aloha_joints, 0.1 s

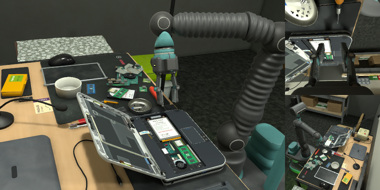R joints 20 -12 105 26 95 73, 381 -11 75, 3 45 -89, -100 5 -1, 40. Torso joints 136. Camera 805 661 575, -38 -76 -53, -91 40 8
[0.357, -0.216, 1.835, 0.452, 1.659, 1.269, 0.42, 0.136]

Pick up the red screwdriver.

[0.589, -0.148, 1.833, 0.537, 1.776, 1.055, 0.42, 0.136]
